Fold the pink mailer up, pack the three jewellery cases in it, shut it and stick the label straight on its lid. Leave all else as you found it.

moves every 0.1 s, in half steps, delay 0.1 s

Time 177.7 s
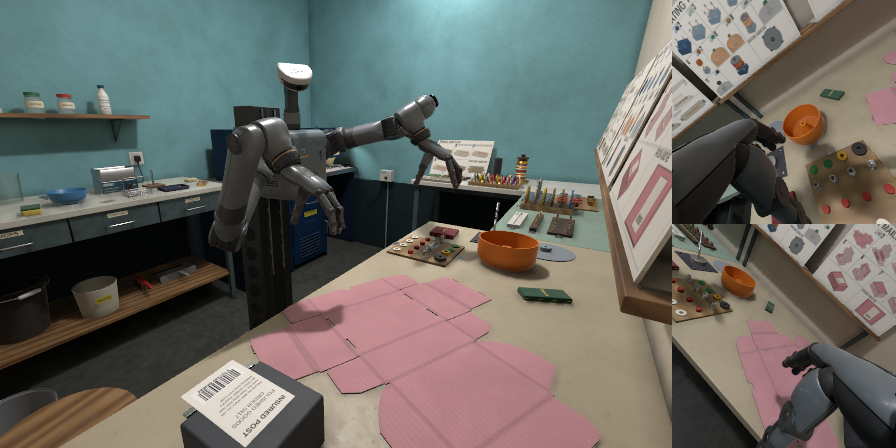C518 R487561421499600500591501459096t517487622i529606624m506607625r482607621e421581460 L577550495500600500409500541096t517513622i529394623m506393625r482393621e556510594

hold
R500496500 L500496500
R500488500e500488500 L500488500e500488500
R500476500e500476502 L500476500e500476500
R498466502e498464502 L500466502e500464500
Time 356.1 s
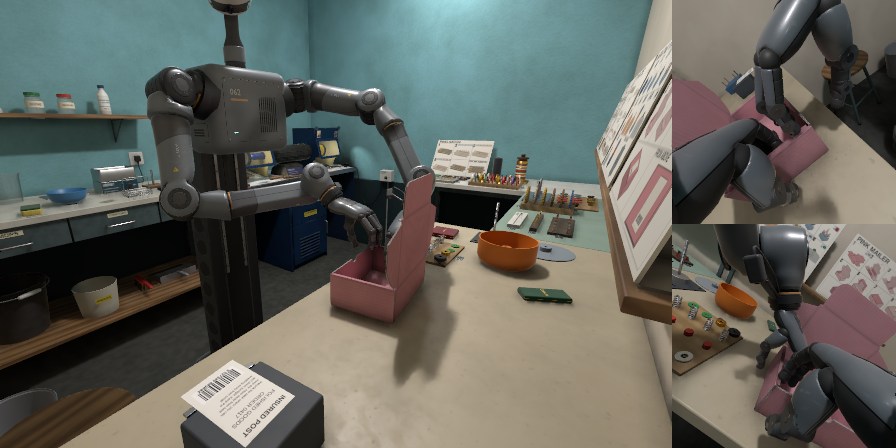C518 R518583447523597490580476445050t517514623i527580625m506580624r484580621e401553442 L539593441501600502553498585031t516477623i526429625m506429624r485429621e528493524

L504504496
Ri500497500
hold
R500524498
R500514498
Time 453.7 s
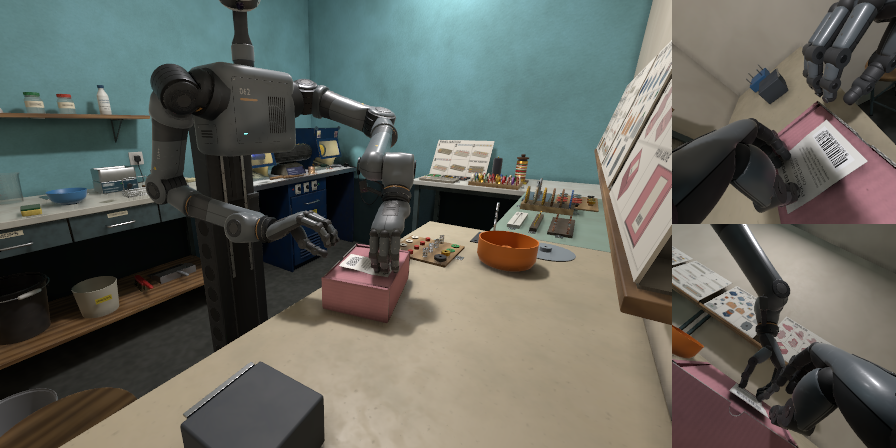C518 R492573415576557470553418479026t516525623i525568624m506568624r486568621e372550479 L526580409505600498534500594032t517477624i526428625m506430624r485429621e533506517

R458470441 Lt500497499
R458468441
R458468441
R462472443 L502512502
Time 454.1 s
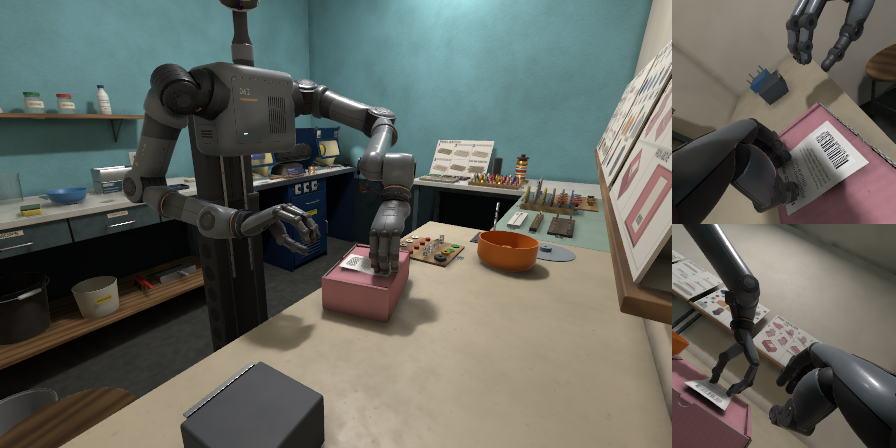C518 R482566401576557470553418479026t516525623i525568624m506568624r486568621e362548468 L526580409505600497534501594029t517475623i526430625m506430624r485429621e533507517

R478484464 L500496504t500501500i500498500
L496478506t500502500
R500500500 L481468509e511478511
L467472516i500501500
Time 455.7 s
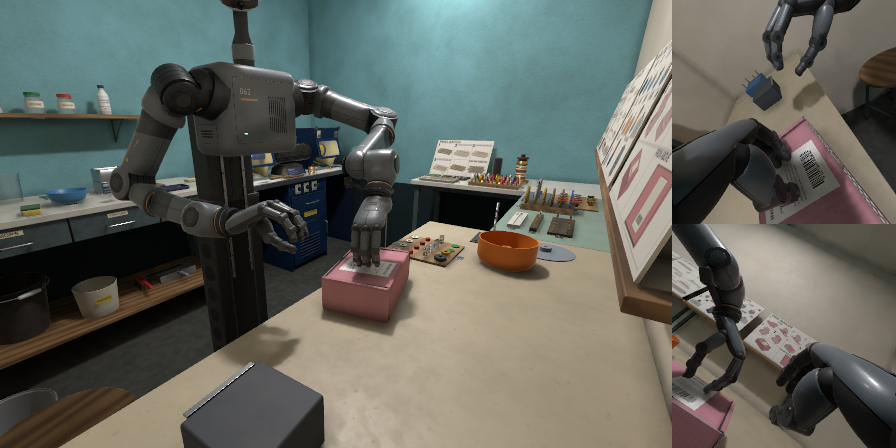C518 R479563395576557470553418479026t516525623i525568624m506568624r486568621e357545463 L516577413505600498534500594031t517477624i526429625m506430624r485429621e535506522

L463488517e505496510
L467504514
L479518507t500500501
L492528501
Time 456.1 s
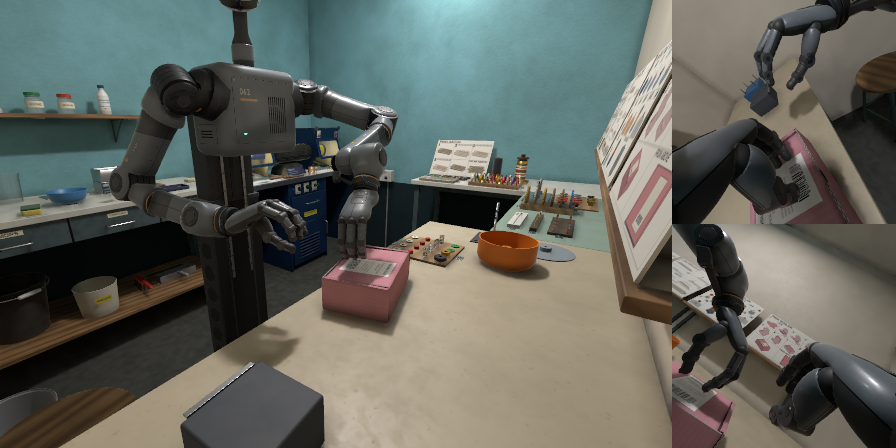C518 R478563395576557470553418479026t516525623i525568624m506568624r486568621e357545463 L509576417505600498534500594032t517477623i526429625m506430624r485429621e536506524

L500530500
L500526502
L500516502
hold
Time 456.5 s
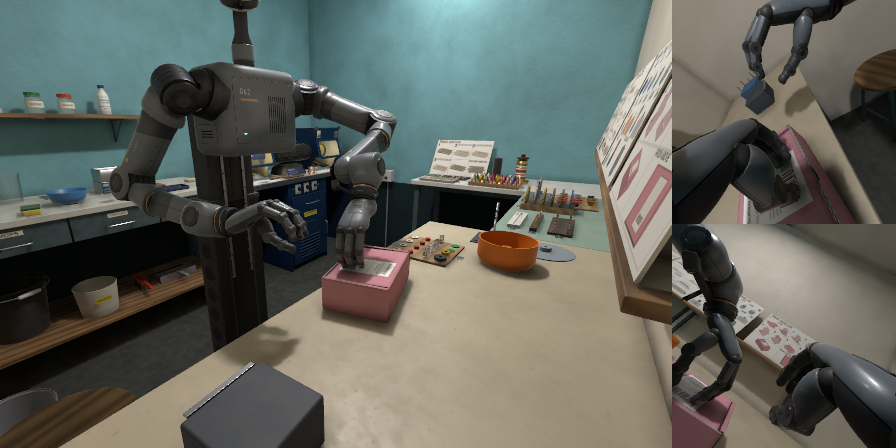C518 R478563395576557470553418479026t516525623i525568624m506568624r486568621e357545463 L509581417505600498534500594032t517478624i526430625m506430624r485429621e535509524

hold
hold
Lt500499499
R498496494t500497500i500503500m500504500r500504500 L502506500t500501499i500497500m500497500r500497500
R482472475t500491500i501509500m500509500r499509500 L502484500t500508499i501491500m500492500r499492500
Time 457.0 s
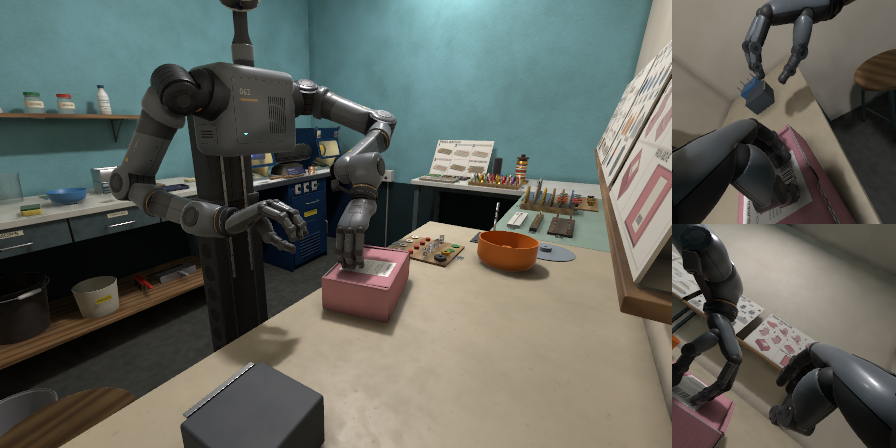C518 R478563395576557470553418479026t516525623i525568624m506568624r486568621e357545463 L508581417505600498534500594032t517478624i526430625m506430624r485429621e535509524

R465450459t500486500i501514500m500514500r499514500 L502458502t500514500i502483500m500487500r499488500
R472464470t500483500i502517500m500517500r499516500 L505440510500496500500t500517501i502482500m500484500r499486500
R491488491t500484500i501515500m500515500r499515500 L512440525500492502500t500514501i501487500m500486500r499486500
Rm500510500 L526450550498486502500
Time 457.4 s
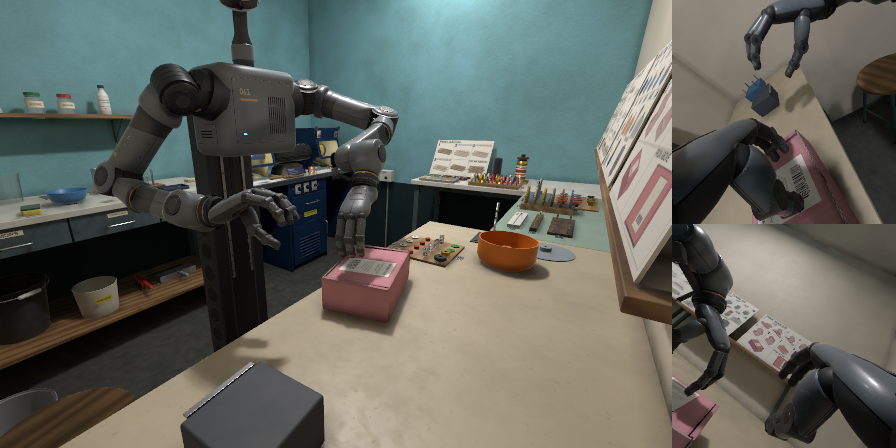C518 R473556389576557470553418479058t516510624i527584625m506584625r484584621e352541457 L509572418505600498532500595063t517492624i527412625m506415625r484416621e537505526

L539462569498482502500e518478578
L545470577498480504500e514476587
L543472577498478504500
L541472577500478504500
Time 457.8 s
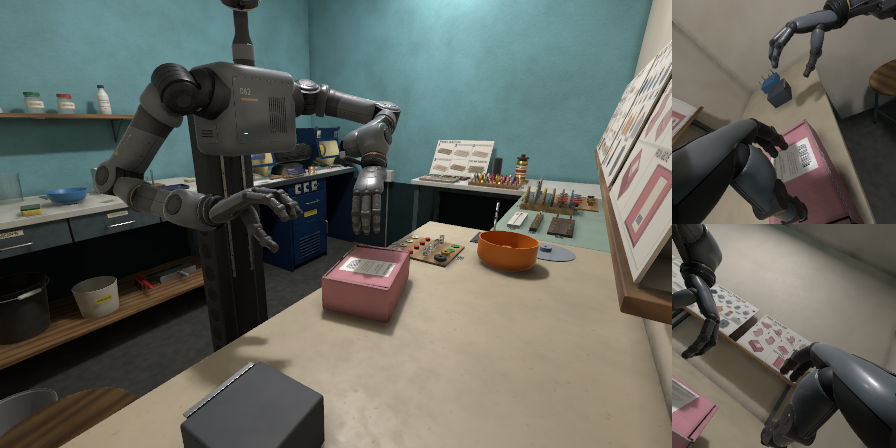C518 R474555390576557470553418479073t516502624i528591625m506591625r483591621e352541457 L518563433503600496519503598073t516498624i528408625m506409625r483409621e540500542

L541472577500478504500
L542472579500478502500
L544474579500478502500
L543474577498478504500
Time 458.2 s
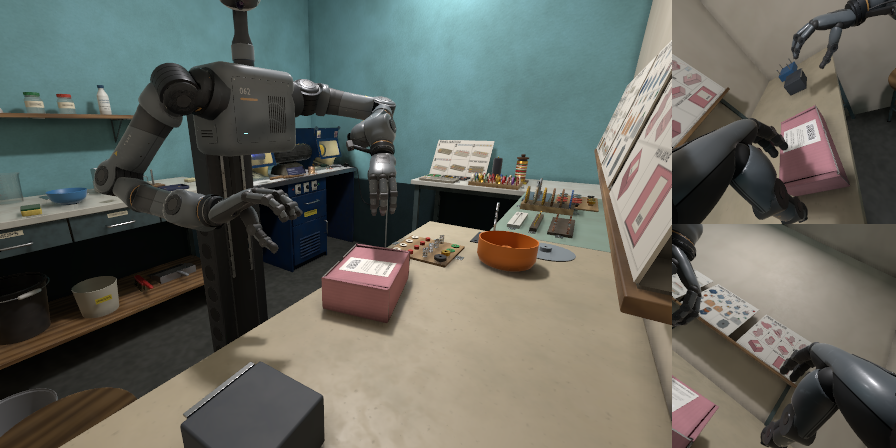C518 R473555389576557470553418479073t516502624i528591625m506591625r483591621e352541457 L527557451502600496502504600073t516498624i528408625m506409625r483409621e539495562

L539474571498480504500
L523484544500488502500
L507496513
L502500498
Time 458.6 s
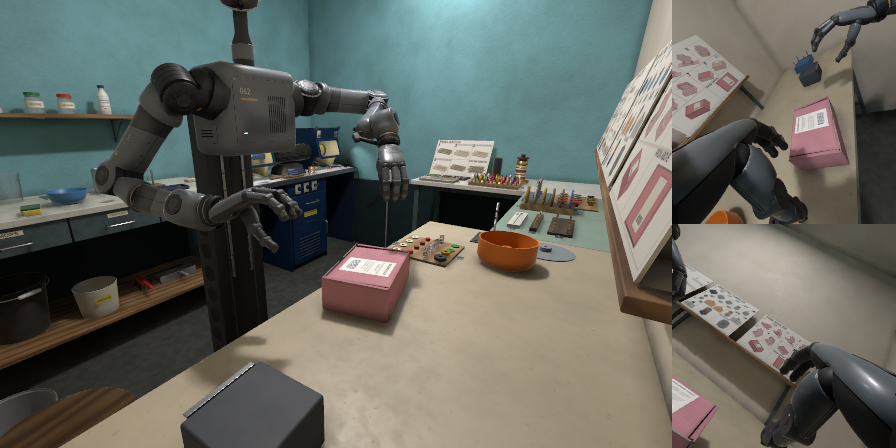C518 R473555390576557470553418479073t516502624i528591625m506591625r483591621e352541457 L534552463501600494490506599073t516498624i528408625m506409625r483409621e535487578

hold
hold
hold
hold
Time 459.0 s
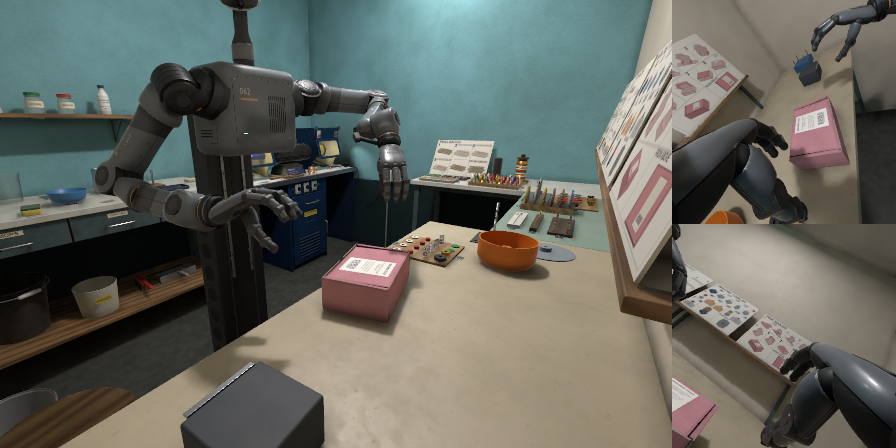C518 R473555389576557470553418479073t516502624i528591625m506591625r483591621e352541457 L534552462501600494490506599073t516498624i528408625m506409625r483409621e535487578

hold
hold
hold
hold
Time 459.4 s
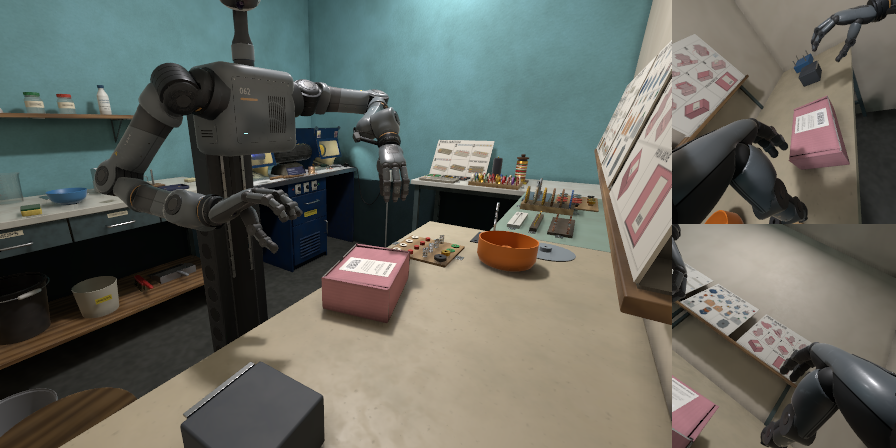C518 R473555389576557470553418479073t516502624i528591625m506591625r483591621e352541458 L534552462501600495490506599073t516498624i528408625m506409625r483409621e535487577

hold
hold
hold
hold
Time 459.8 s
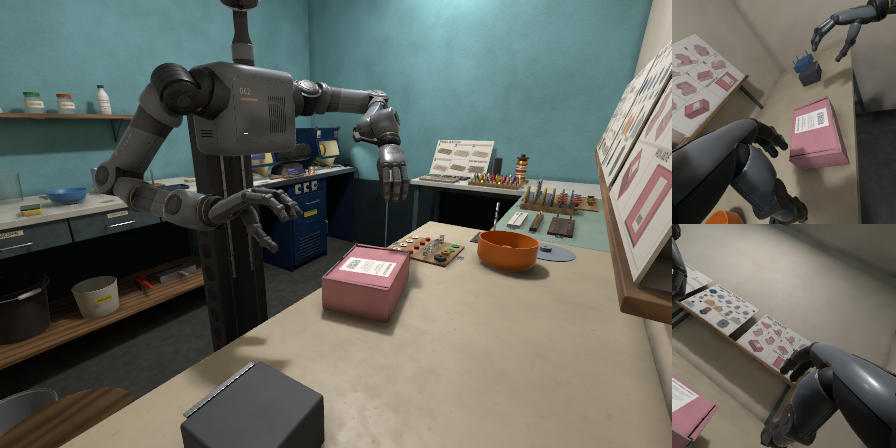C518 R473555389576557470553418479073t516502624i528591625m506591625r483591621e352541458 L534552463501600494490506599073t516498624i528408625m506409625r483409621e535487577

hold
hold
hold
hold
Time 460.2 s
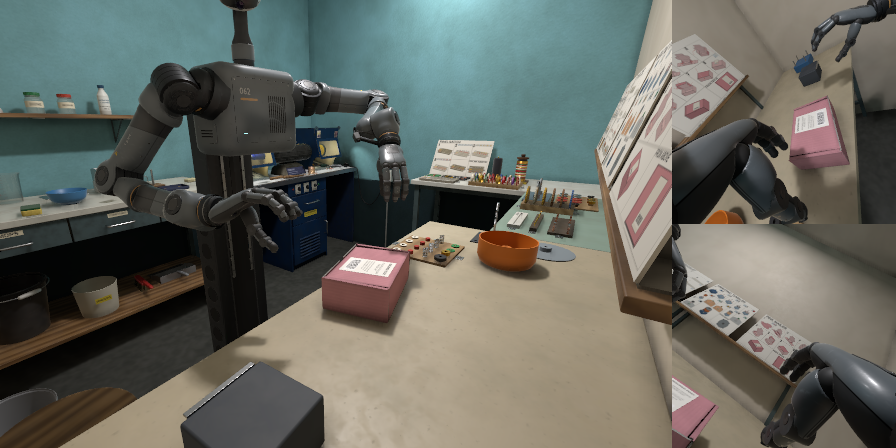C518 R473555389576557470553418479073t516502624i528591625m506591625r483591621e352541457 L534552462501600494490506599073t516498624i528408625m506409625r483409621e535487577

done
